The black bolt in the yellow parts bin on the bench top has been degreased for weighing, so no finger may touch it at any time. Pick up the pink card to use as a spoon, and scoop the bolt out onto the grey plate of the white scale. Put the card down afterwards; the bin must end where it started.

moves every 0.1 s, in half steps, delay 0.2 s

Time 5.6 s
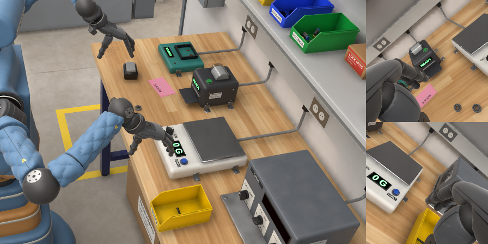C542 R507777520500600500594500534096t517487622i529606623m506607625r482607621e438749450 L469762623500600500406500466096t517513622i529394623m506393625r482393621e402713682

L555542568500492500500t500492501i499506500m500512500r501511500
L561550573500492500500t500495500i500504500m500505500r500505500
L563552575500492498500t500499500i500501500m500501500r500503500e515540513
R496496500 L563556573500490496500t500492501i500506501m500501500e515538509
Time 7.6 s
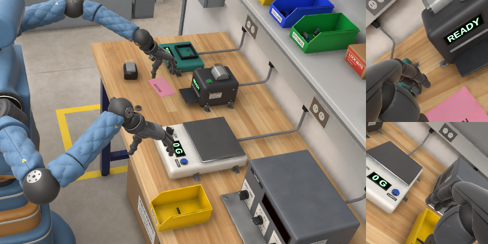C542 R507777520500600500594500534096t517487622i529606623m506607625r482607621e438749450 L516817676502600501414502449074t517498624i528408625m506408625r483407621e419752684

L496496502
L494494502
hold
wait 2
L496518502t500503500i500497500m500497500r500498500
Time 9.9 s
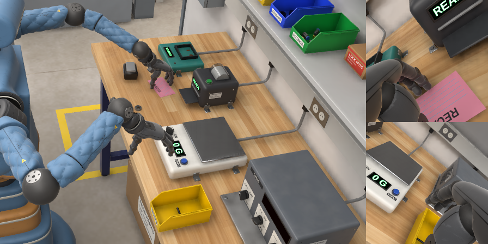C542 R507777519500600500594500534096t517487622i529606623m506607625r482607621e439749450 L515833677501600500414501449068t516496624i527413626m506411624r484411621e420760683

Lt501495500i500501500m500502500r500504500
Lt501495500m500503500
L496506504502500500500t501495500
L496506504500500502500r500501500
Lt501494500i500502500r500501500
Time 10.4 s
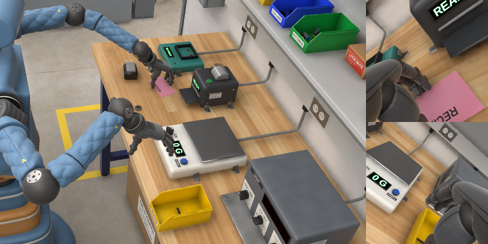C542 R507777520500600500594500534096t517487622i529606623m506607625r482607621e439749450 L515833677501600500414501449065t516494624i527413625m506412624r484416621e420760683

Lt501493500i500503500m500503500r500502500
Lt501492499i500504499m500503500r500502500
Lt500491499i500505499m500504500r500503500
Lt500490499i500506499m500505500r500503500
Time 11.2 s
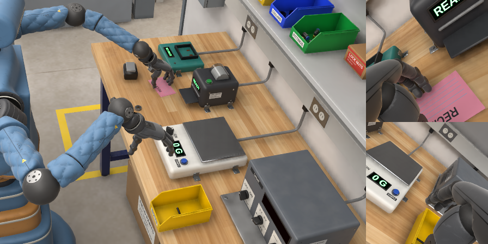C542 R507777520500600500594500534096t517487622i529606623m506607625r482607621e439749450 L516833677501600500414501449055t517488624i527417624m506415624r484420621e420760683

R498498502t500502501i500498501m500498500r500498500
R499502508492490495500t500507502i499493501m500492500r501492500 L494502500
R501506514485480491500t500511501i499489501m500488500r501488500 L492500499
R502510522475468486500t500511501i499488500m500488500r501489500 L490492499
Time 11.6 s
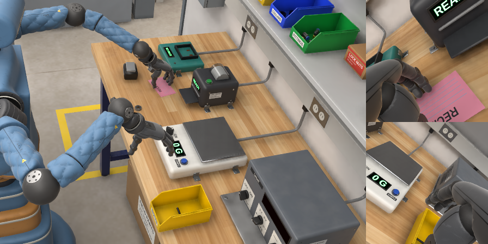C542 R507777520501600498593500537096t517490623i529603624m506604625r482604621e439749451 L516833677501600500414501449055t517488624i527417625m506415624r485421621e420760683

R504516528467458482500t500512500i499489500m500488500r501488500 L490480499
R504518532463454479500t500511500i499488500m500488500r501488500 L492464497500502500500
R504520532464452477500t500512500i499488500m500488500r501488500e523486520 L490454495
R504522532464450477500t500512500i499488500m500488500r501488500e521484520 L492448493500504500500
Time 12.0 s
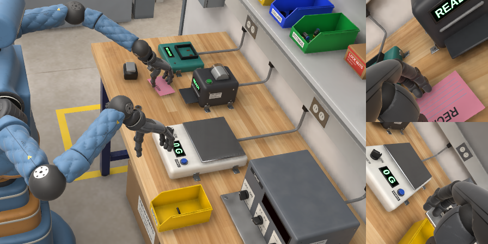C542 R509781525518596477578500562067t517505624i527587625m506588625r484588621e443747454 L514829676500600500414500450055t517488624i527418625m506415625r485421621e419758684

R504520530462450477500t500511500i499489500m500488500r501488500 L497442490500506500500
R501520534462450477500t500510500i500495500m500495500r500495500 L497446484500512502500e496474500
R497520538461450479500t500502500i500496500m500495500r500496500 L500448476500520500500e496474500
R491516543461450479500t500502500 L501454466500530500500e496480500
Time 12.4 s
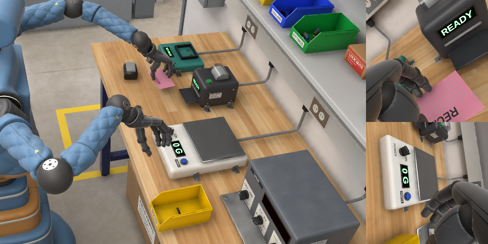C542 R512786532545581463550511586040t517518624i526574625m506575625r485574621e447745458 L514817674500600500411500454055t517488624i527418625m506415625r485421621e418752686

R488512549462450477500i500498500m500499500 L501458458500536500500
R484512553462450477500t500509498i500494499m500497499 L501460456500540500500
R482512555464450477500t500501500i500499500m500499500 L501460454498542500500
R482512555463450479500t500501500i500501500 L502460452498542500500
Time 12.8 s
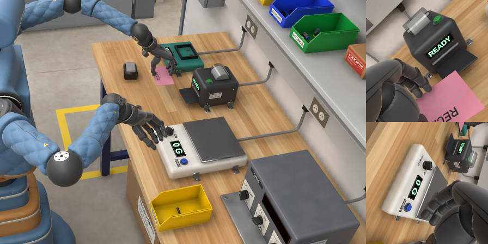C542 R511789542572560465518533593034t517521623i526571625m506572624r485573621e453743463 L515808665500600501402500479055t517488624i527418625m506415625r485421621e417748686

R484512555461450479500m500501500e529482540 L502462450500542500500
R484512553462450477500t500499500e527480542 L502470450500542500500
R484510553462450477500 L500478448500542500500
R484510553461450479500 L498486444500542500500
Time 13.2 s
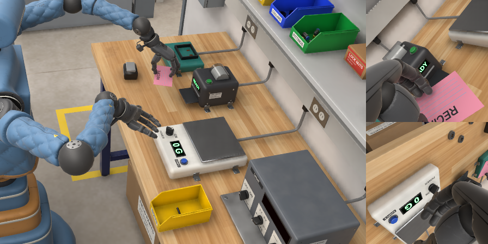C542 R509791553589540479494555583033t517522623i526572625m506572624r485573621e458741469 L516801656500600500400500508051t517486623i526423624m506413625r485421621e418747685

R486510551461450479500 L498492442500540500500
R488510551463450479500 L498498442500540498500
R488510551462450477500 L498498440498542498500
R488508551462450477500e515474547 L498498440500538500500e523514458
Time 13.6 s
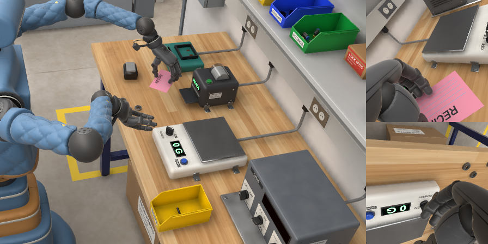C542 R506793566597522507478579557034t517521623i526572625m506572624r485573621e463737478 L516799643500600500408500538051t517486623i526423624m506413625r485421621e421750681

R488508551463452479500e515482545 L496498444500534500500e523508458
R488510551465454479500e517496543 L494496447500524498500
R488512553465456481500e516494549 L491498455500512498500
R490512557467458482500e514484557 L493498465500504500500
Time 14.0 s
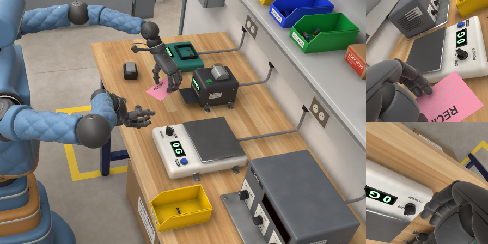C542 R504795579592513538477595523034t517521623i526572625m506572624r485573621e466733488 L516799630501600499422501562051t517486623i526423624m506413625r485421621e426753673

R488514559471462484500e514492559 L492498475
R490514557473464484500e514504553 L493498487
R490514555475466486500e512502553 L496496496
R491510545479472488500
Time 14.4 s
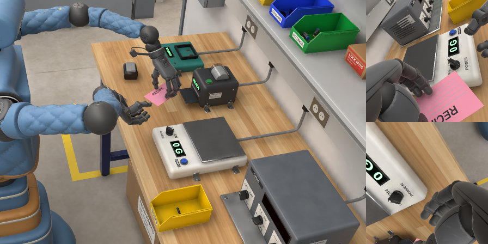C542 R501800594576513564490599491034t517521623i526572625m506572624r485573621e470731503 L515799623501600500424501565051t517486623i526423624m506413625r485421621e427753670

R492506531485480491500
R495504518492490495500 L496500502
hold
hold
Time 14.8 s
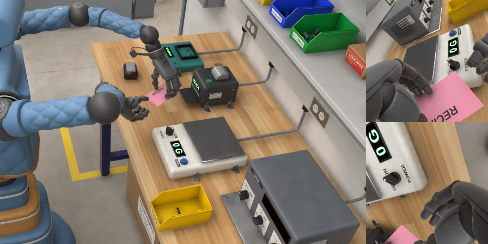C542 R500802602566517573499598478034t517521623i526572625m506572624r485573621e471730511 L515799623501600500424501565051t517486623i526423624m506413625r485421621e427753670

R498496498500500500500
hold
Rt500502500i500498500m500498500r500497500
R506500506t500505500i500495500m500496500r500495500
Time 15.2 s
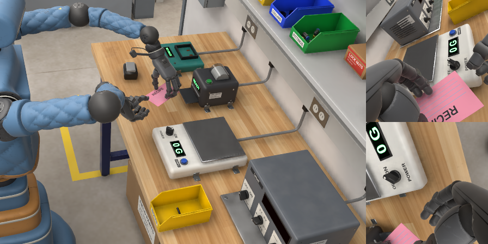C542 R500802602565517574499598478034t517521623i526572625m506572624r485573621e471729511 L516799623501600500424501565051t517486623i526423624m506413625r485421621e427753670

R513500515m500496500r500495500
R518502523t500504500i500495500m500496500r500495500
R522502526t500504500i500495500m500496500r500494500
R520502524500500498500i500495500m500496500r500494500
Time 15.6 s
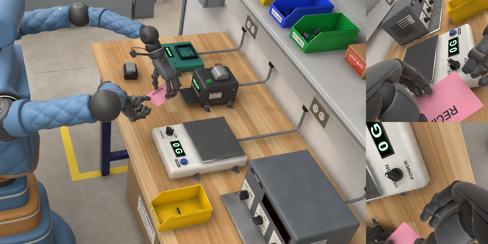C542 R502802604566517573499598478026t517526623i525567625m506568624r486568621e471730512 L516799623501600500424501565051t517486623i526423624m506413625r485421621e427753670

R517500519t500503500i500495500m500496500r501494500
R509498511t500504500i500495500m500496500r501494500
Rt500504500i500495500m500496500r501494500
Rt500504500i500495500m500496500r501494500
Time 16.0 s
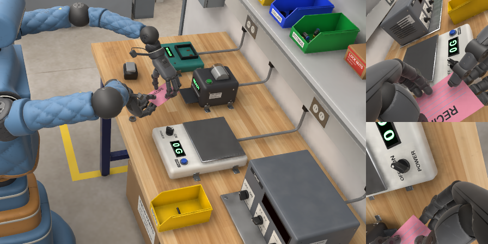C542 R507803609566517573500598478016t517530623i525561625m506563624r486560621e472731517 L516799623501600500424501565051t517486623i526423624m506413625r485421621e427753670

Rt500504500i499495500m500496500r501494500
R498496500t500504500i499494500m500496500
Rt500504500i500500499m500496500
Rt500504500i500501499m500495500
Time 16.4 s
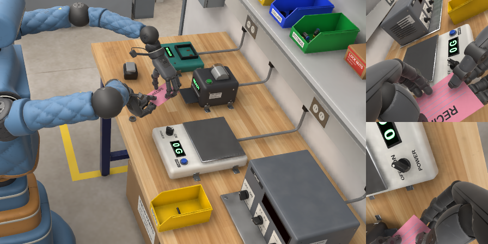C542 R507803609566517573500598478006t517535624i524556625m506558624r487553621e472731517 L516799623501600499424501565051t517486623i526423624m506413625r485421621e427753670

Rt500505500m500495500
Rt500505500m500496500
Rt500504499i500498499m500499499r500498500
Rt502516493i499490496m500495497
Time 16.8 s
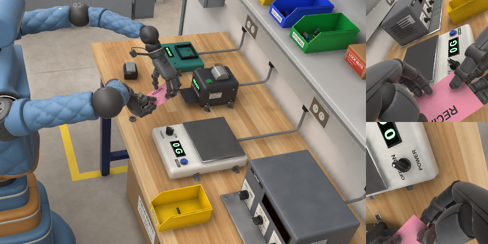C542 R507803609566517574500598478000t517539624i524558625m506554625r487552621e472731517 L516799623501600499424501565051t517486623i526423624m506413625r485421621e427753670

Rt504528486i499483493m500491495
Rt505532482i498481491m500489494r500495497
Rt504530483r500494497
R496496500t504530484i498481491r501493497
R494496498
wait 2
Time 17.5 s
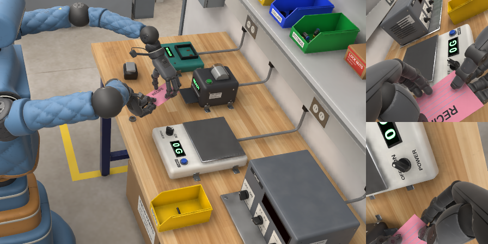C542 R507803609566517573500598478000t517542622i524556624m506553624r487550621e472731517 L515799623501600499424501565051t517486623i526423624m506413625r485421621e427753670

R496496500r500495497
Lt500496500i500497501m500505499r500498500
Lt500505501i501490501m500499500r499492500
Lt499512500i501485500m500495499r499488500
Lt499514500i501485500m500494499r499489500
Lt499512499
Lm500498500r500498500
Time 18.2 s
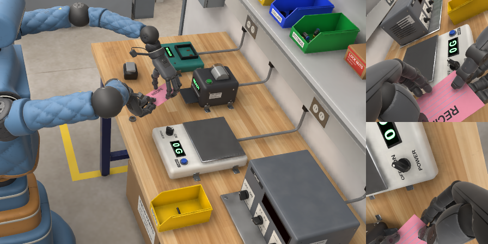C542 R507803609566517573500598478000t517542622i524556624m506553624r487550621e472731517 L516799623501600499424501565060t517490624i527415625m506412625r484413621e427753670

Lt500501500
L496494500
L496478500
R498498496 L496458502
